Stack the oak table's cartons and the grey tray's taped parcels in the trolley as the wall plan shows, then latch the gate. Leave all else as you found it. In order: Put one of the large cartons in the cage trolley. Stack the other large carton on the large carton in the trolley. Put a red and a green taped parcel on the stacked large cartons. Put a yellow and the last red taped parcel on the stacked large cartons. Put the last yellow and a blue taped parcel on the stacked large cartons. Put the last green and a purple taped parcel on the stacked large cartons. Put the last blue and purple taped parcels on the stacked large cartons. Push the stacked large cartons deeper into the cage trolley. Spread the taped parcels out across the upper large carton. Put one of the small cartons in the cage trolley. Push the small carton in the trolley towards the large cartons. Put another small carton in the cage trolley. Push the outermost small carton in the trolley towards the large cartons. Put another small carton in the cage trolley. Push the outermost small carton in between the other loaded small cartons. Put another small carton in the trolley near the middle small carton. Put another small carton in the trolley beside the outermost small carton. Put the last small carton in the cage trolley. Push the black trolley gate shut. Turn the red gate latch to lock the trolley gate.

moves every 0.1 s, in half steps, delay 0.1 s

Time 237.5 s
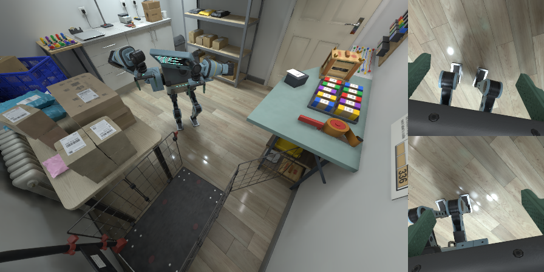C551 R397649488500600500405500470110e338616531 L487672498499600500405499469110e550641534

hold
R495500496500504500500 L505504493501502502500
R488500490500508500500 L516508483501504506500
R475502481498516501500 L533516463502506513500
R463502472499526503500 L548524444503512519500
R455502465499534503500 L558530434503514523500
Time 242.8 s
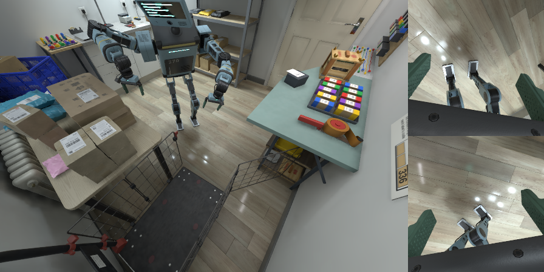C551 R377650472497600498402497520110e330570526 L514685468466594509406467489110e540625539

Re504484494 Le488486499
Re502488495 Le491490500
Re503488496 Le491492500
Re501490497 Le493492499
R500498500 L499498498
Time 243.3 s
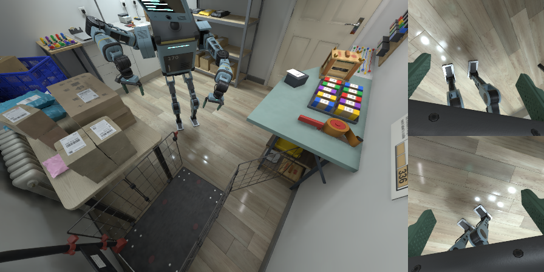C551 R377650472497600498402497520110e331565525 L514685468466594509406467489110e536622539

hold
Re501496497 L500498500e499496503
hold
hold
hold
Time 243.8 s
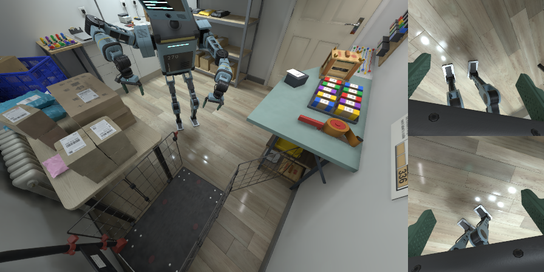C551 R377650472497600498402497520110e331564524 L514685468466594509406467489110e535621539

hold
R499492498500502500500 L488488504499502503496
R499486494500506500500 L474474507500502504486
R498476487498512501500 L454456512502504508500
R495468482498516501500 L438442518502508513488
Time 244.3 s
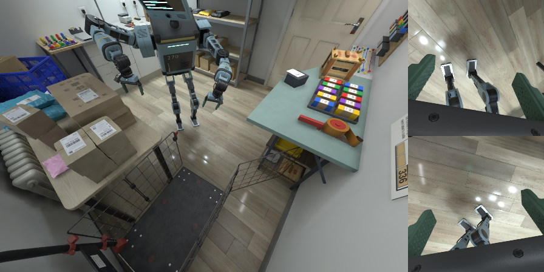C551 R377649471497600498403497522110e331564524 L511682469465593509407466490096e537620540

R494462479498518501500 L429432523501508515500
R494462479501520502500 L422426524503508514489
R495462478501520502500 L422424522503510514500
R494462476498522501500 L422426522503510514488
R493462477498522501500 L422426524503508514500
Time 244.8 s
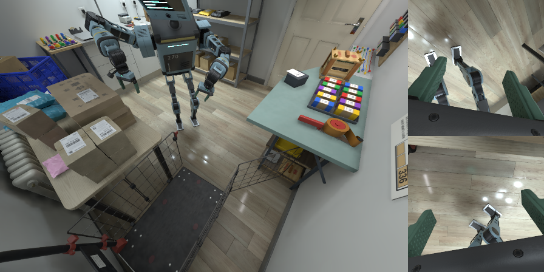C551 R375639466495600499408496539110e334560525 L491664474454588514411454496073e540615540

R494460479499520503497 L421428525501508515489
R495460478499520503500 L421426525502510517500
R494462476498520501500 L422426522504510516488
R494462479498520501500 L422426522503510514500
R494462479498520501500 L421426525503508514489
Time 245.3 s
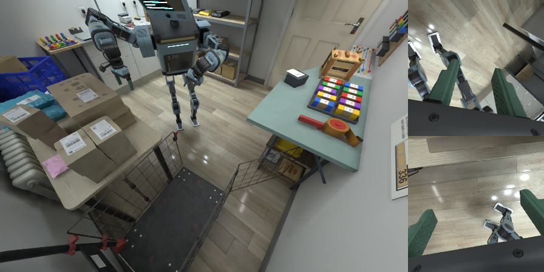C551 R373628460494600499418496557107e338556524 L469644481444580520419442503037e535610537

R495460478498522501500e512496492 L421426525501508515500
R494462479499520503500e508504489 L424428523501510515488
R493464477501520502500e507508487 L424426523503510514500
R493464477500520500500e509508486 L422426524503508514493
R494464479498520501500e511502490 L426430522503508514500
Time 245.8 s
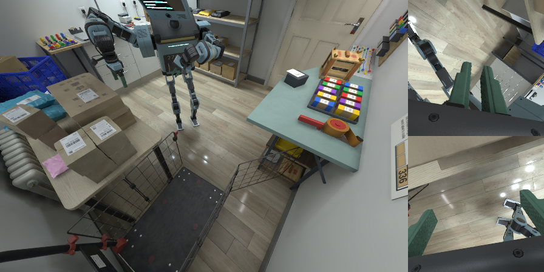C551 R372618454492600500431495572107e341556522 L448623487436572527428432508014e526604534

R495468482499518503500e512502489 L434436520503508514495
R497474486498514501500e512500492 L451452514501506511500
R497484490500508500500e509500495 L469470509501502506500
R498492496500504500500 L485486506
hold
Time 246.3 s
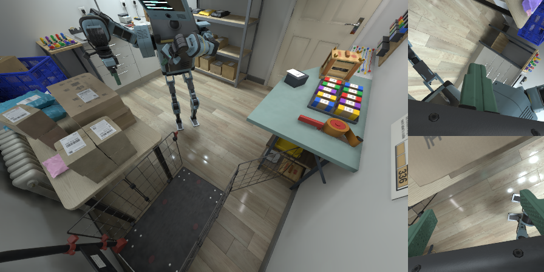C551 R370610449492600500442495581107e344557519 L432609492430564532435424511000e515599532

R500500500
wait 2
L500500500 B500499500
B499496501
B498493502
L497500499500502500500 B498490503
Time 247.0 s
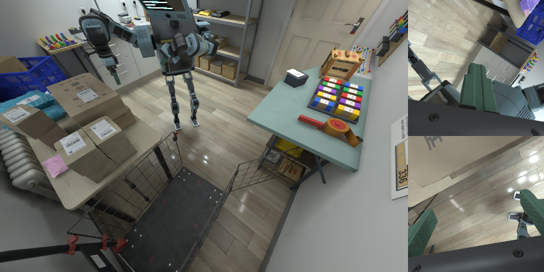C551 R370610449492600500442495582107e344556519 L431608492430564532436424511000e514598532

B498488504
B497485504
B496483505
B496481506
B495478507
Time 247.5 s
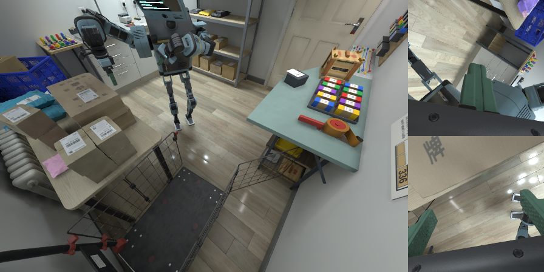C551 R365610447492600500441495581107e338556517 L426608491429564531436424510000e508598532

B495476507
B495474507
B494472508
B493470509
B493468509
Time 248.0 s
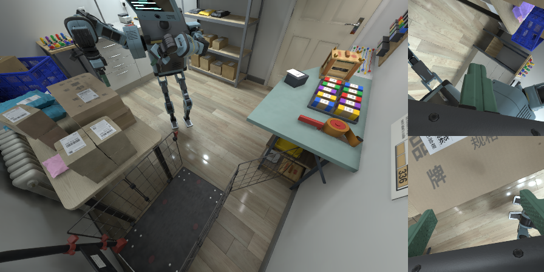C551 R356610444492600500439495579107e327556513 L415608489429564529436424509000e496598533

B493466510
B493465510
B493464511
B493463511
B492462511
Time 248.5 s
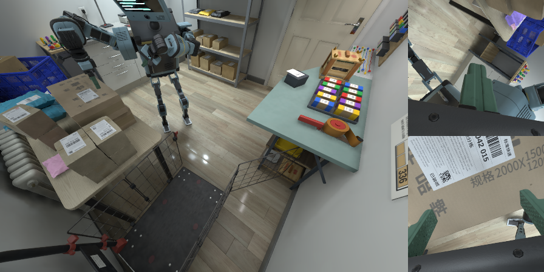C551 R343610439492600499436495577107e312556506 L401608486428564526435424506000e480598533

B492462511
B492461511
B492460512
B492460512
B492461511
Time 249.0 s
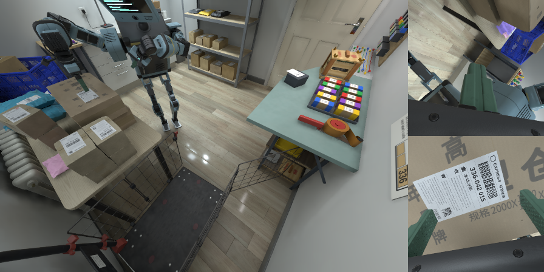C551 R329610432492600499433495574107e295556498 L385608482427564523435424503000e462598532

B492461511
B492462511
B492462511
B492464511
B492464511
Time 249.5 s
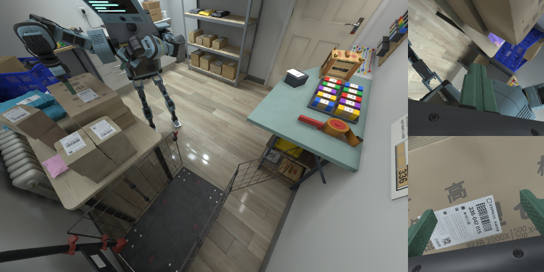C551 R315610425492600499429495571107e278556490 L368608477426564520435424501000e443598530

B493466510
B493467509
B493468509
B494470509
B495472509
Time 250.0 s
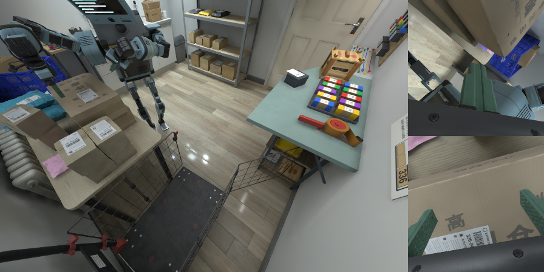C551 R304610418492600498427495568107e264556482 L354608473425564517435424498000e427598529

B495474508
B495476507
B495478506
B495481505
B496484505
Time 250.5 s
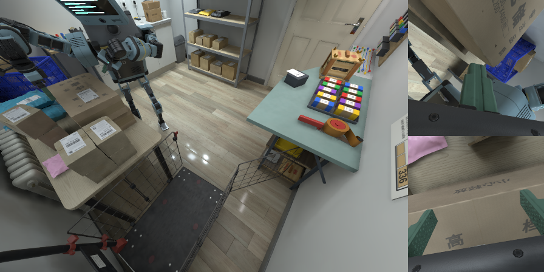C551 R295610413492600498425495566107e253556475 L344608469424564515435424496000e416598527

B497486504
B498488504
B498491503
B499494502
B499496501
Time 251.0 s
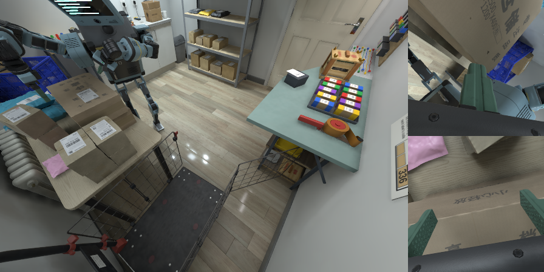C551 R291610410492600498424495565107e248556471 L339608467424564514435424495000e409598526

hold
hold
hold
hold
hold
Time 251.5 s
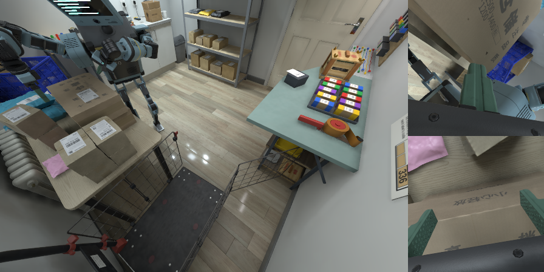C551 R290610410492600498424495564107e247556471 L338608466424564514435424495000e409598526

R498520505500502500500 L503520505500502500500
R497540511500504500500 L508540512
R497552513500504500500 L508552512500502500500
R498554510 L506554508500504500500
R496552506 L502554504
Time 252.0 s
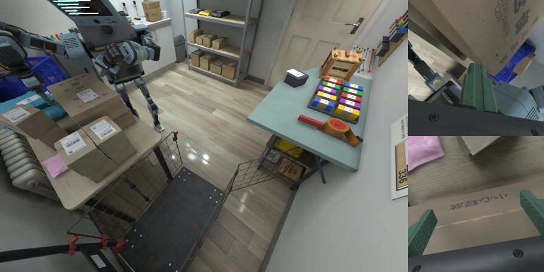C551 R290617411492600498425495566107e245558471 L339615468424564515435424496000e412603527

R499548503 L500548500
R501544502 L499542498
R503538501 L498538496
R505524506 L495526494
R511512512 L490512489
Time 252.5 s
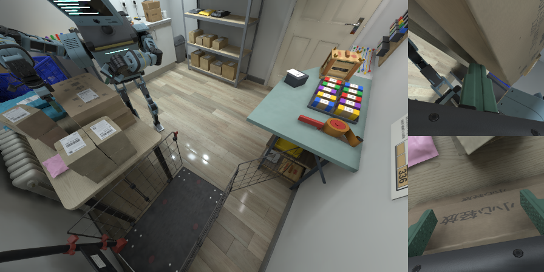C551 R290630412492600498425495566107e243562469 L340628468425564516435424497000e412611527

R512504514 L486502487
R513500516500500500497 L486500485
R512498514 L487500484
R517498516 L485500483
L483500484
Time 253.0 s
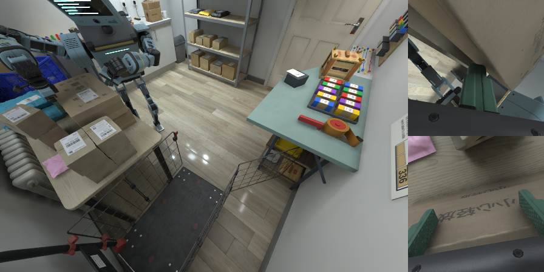C551 R291631414491600498426495567104e243562469 L338629466425564518434425497000e408611526

R517498516
hold
hold
hold
R519496515 L481498485
R519492515 L481490485
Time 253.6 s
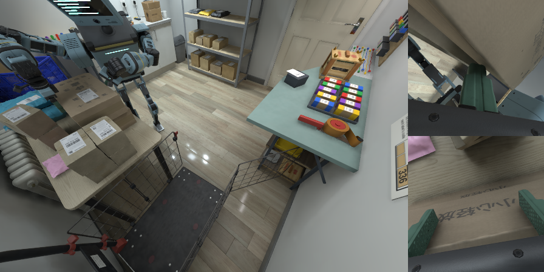C551 R291631414492600498426495567104e243562469 L338629466426564519434425497000e407610525

R521484514 L479480486
R522472516 L480468488
R524460521 L485456492
R527452531 L491448500492492506500
R528450537500502500500 L494444505491490505500
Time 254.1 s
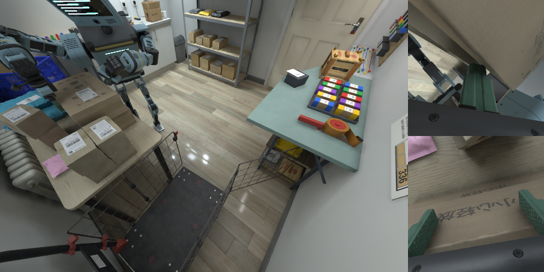C551 R292628414492600498425495566104e243561470 L338626466427566520433426496000e407608525

R522446538500504500500 L491440505487488502500
R512440537497506499500 L484436499484484499500
R493432530497510499500 L470428490480480497500e514450509
R481428523500510500500 L459424481478480496500
R478430518500510500500 L454426476478480496500
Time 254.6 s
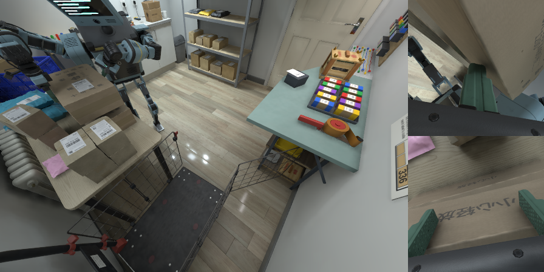C551 R291615419492600498429495570104e240556474 L339614469431571509428431496000e413599528

R480438517500510500500 L454432476478480496500
R489450517500508500500 L460444480481484498500
R498460514498506501500 L466458486486490503500
R509472513 L473472487
hold
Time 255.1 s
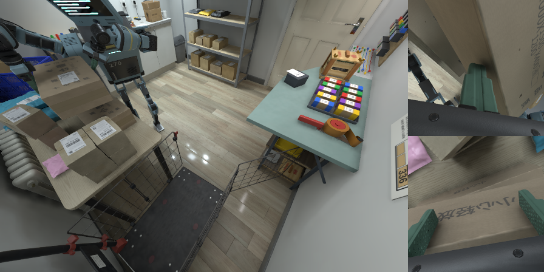C551 R282603420491600500434495575104e237554478 L334601466438578492422438494000e410587528

L478484493
hold
hold
L478486493 B501500500
B502501500
B503501501
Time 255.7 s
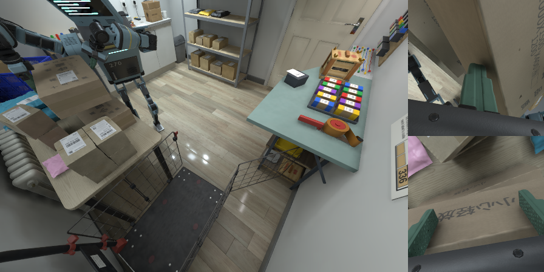C551 R281603420491600499434495575104e236554478 L333601466438578492422438494000e410587528

B505501501
B506501502
B507502502
B508502502
B509502502
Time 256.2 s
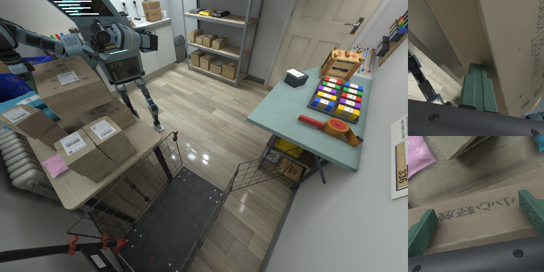C551 R284603417491600499434495575104e240554475 L337601463438578491422438494000e413587526

B509502502
B509502502
B510502502
B510502502
B510502502
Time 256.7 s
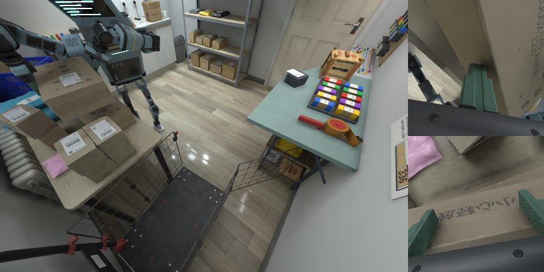C551 R290603413491600499434495575104e245554471 L341601460438578491422438493000e417587523

B509503502
B509503502
B508502502
B507501502
B506501502
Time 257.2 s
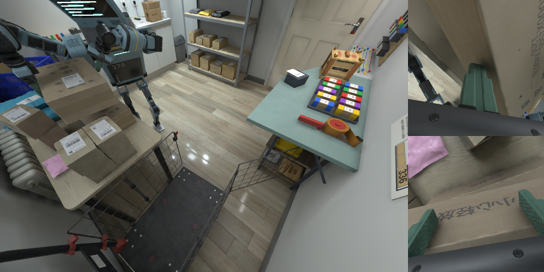C551 R294603410491600499433494574104e248554468 L346601457438578490422438492000e420587521

B506501501
B504501501
B503501501
hold
hold
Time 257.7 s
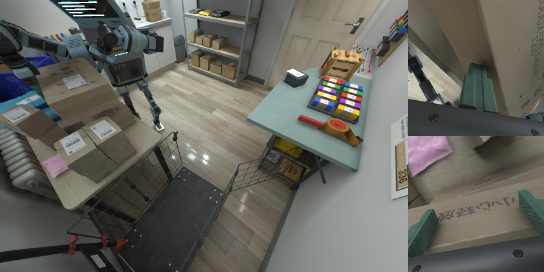C551 R297603408491600499433494574104e251554465 L348601455438578490422438492000e423587519

R517488516 B501500500
B503501500
B504501501
B506501502
R519488515499500498500 B507501502
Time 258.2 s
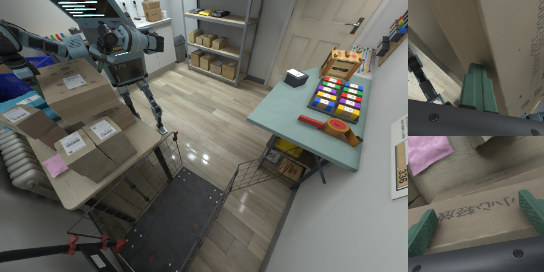C551 R298603407491600499433494574104e252554464 L349601454438578490422438492000e423587519

B507502501
B508502501
B509502502
L480486492493498508500 B510502503
B510502503
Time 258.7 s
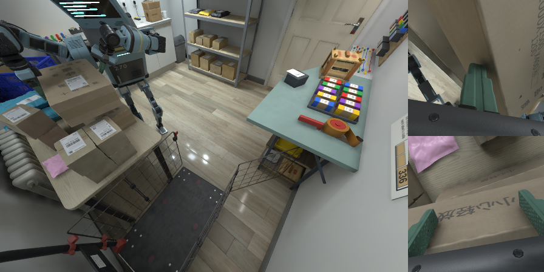C551 R302603404492600499432495573104e255554461 L353601451439578489422438492000e427587516

B510503502
B510503502
B510502502
B509502502
B508502502
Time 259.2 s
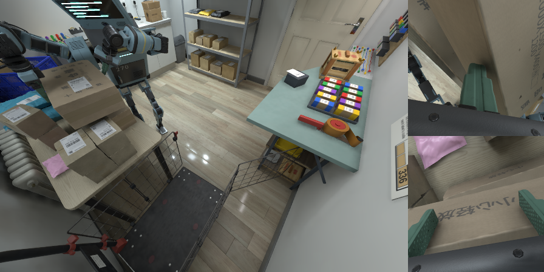C551 R308603400492600499431495573104e261554456 L359601448439578489422438491000e432587513

B508502502
B507501502
B506501501
B504501501
B503501501
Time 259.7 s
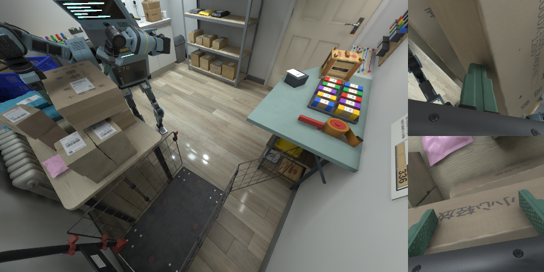C551 R312603397492600499431495572104e265554453 L362601445439578488422438490000e435587511

B502501501
hold
B501500500
B502500500
B504501501
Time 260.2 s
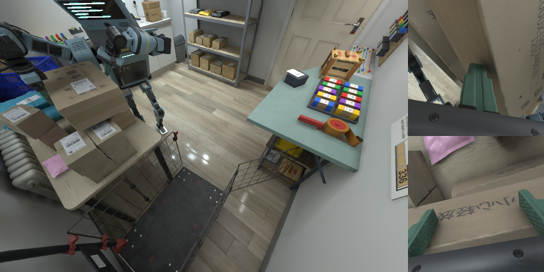C551 R314603396492600499431495572104e266554452 L364601444439578488422438490000e436587511

B505501501
B506501501
B507502502
B508502502
B509502502
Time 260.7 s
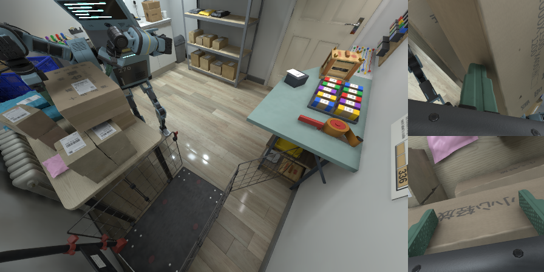C551 R316603394492600499430495572104e268554450 L366601442439578488422438490000e439587509

B509502502
B509502502
B510502502
B510503502
B510503503
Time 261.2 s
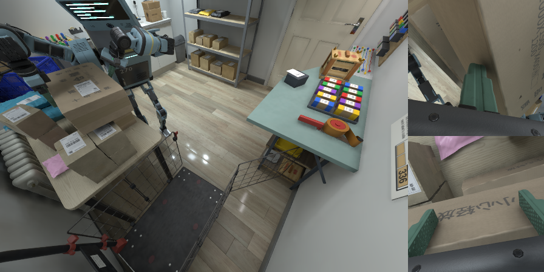C551 R321603390492600499430495571104e273554446 L371601439439578487422438489000e443587506

B510502503
B509502502
B508502501
B507501501
B506501502
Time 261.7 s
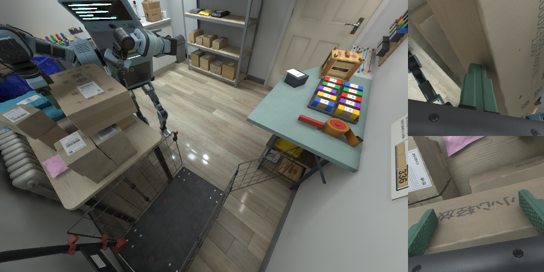C551 R327603387492600499429495571104e278554442 L376601436439578487422438488000e447587504

B505501502
B504501501
hold
B501500500
hold
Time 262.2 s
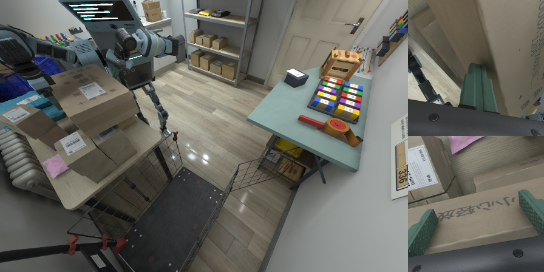C551 R330603385492600499429495570104e280554440 L379601434439578487423438488000e449587503

B502501500
B503501501
B505501501
B506501501
B507502502
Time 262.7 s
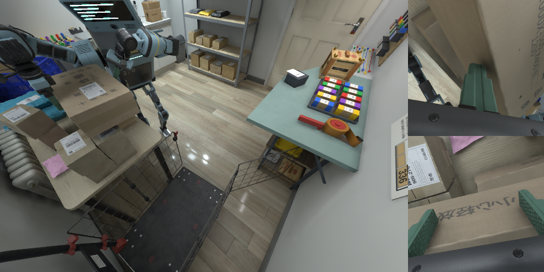C551 R331603384492600499429495570104e282554439 L380601434439578487423438488000e451587502

B507502502
B508502502
B509502502
B510502502
B510502502
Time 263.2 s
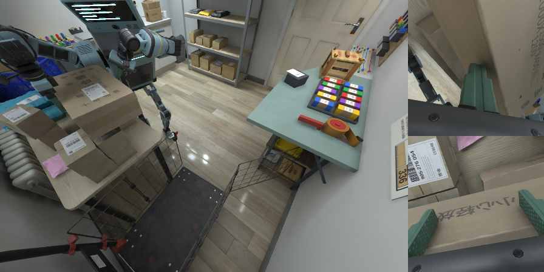C551 R336603381492600499428495570104e286554436 L384601431439578486423438487000e454587500

B510502502
B510503503
B510503503
B509502502
B508502501
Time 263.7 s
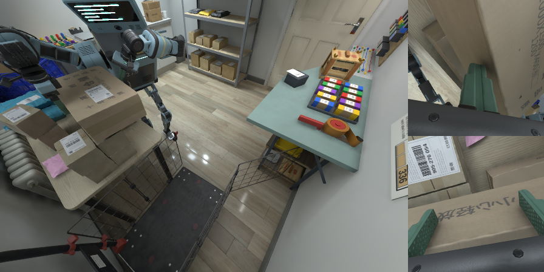C551 R342603377492600499428495569104e291554431 L389601428440578486423438486000e459587497

B507502502
B507501502
B506501501
B504501501
B503501501
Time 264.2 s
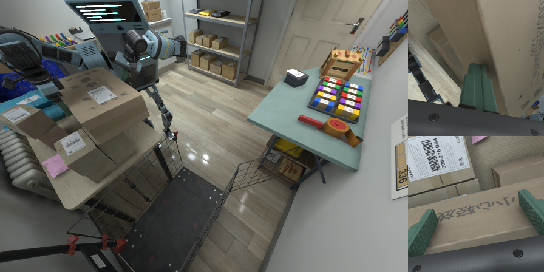C551 R346603375492600499427495569104e295554428 L393601425440578485423438486000e463587495

L478484493
hold
B501500500
B502500500
B504501501
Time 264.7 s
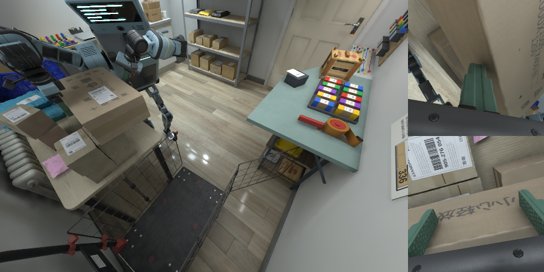C551 R347603374492600499427495568104e296554428 L394601425440578485423438486000e463587495

B506501501
B507502502
B507502502
B508502502
B509502502
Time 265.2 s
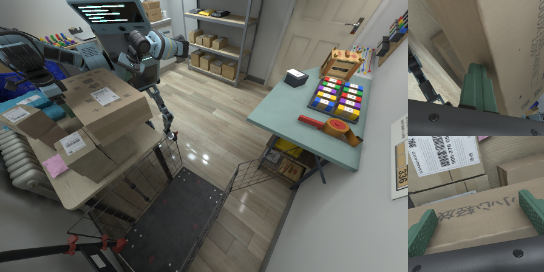C551 R351603372492600499427495568104e299554425 L398601423440578485423438485000e466587493

B509502502
B509502502
B510502502
B510502502
B510502502
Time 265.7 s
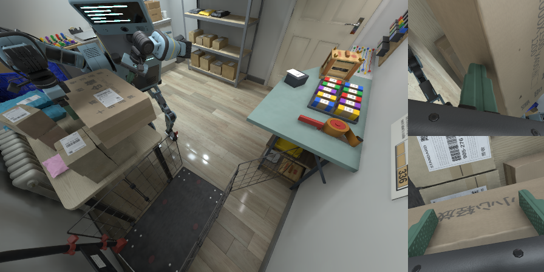C551 R356603368492600499426495567104e304554422 L403601420440578484423438485000e471587491

B509502502
B509502502
B508502502
B507502502
B506502502
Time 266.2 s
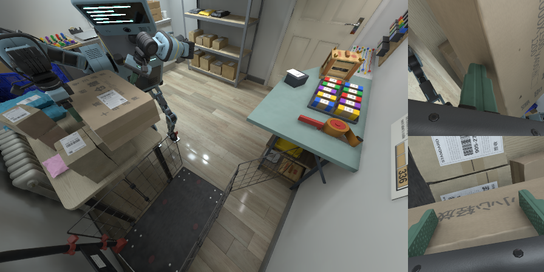C551 R362603365492600499426495567104e310554417 L408601417440578484423438484000e476587488

B505501501
B504501501
hold
hold
B501500500
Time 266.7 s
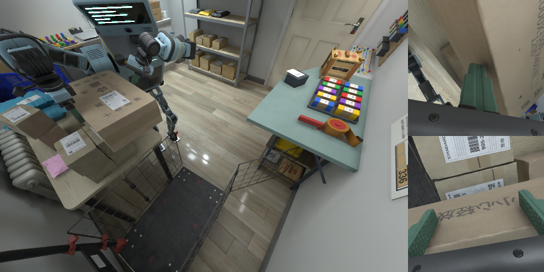C551 R364603364492600499426495567104e312554416 L410601416440578484423438484000e477587487

B502500500
B503501501
B505501501
B506501501
B507502502
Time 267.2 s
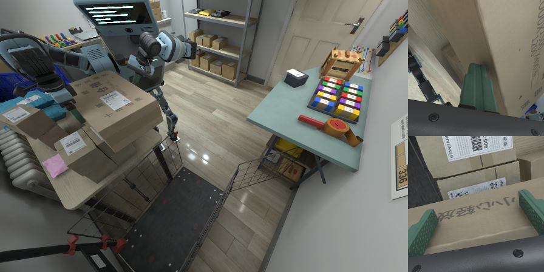C551 R365603363492600499425495566104e313554415 L411601415440578483423438484000e478587487

B508502502
B508502502
B509502502
B510502502
B510502502
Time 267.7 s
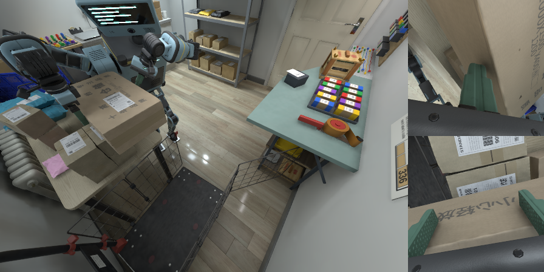C551 R370603360492600499425495566104e317554412 L416601412440578483423438483000e482587485

B510502502
B510503502
B509503503
B509502503
B508501502
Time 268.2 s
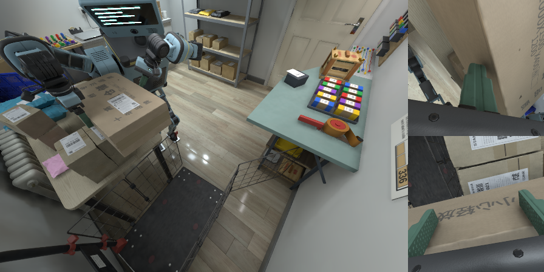C551 R377603356492600499424495565104e323554408 L422601409440578482424438482000e487587482

B507502501
B506502501
B506501501
B504501501
B503501501
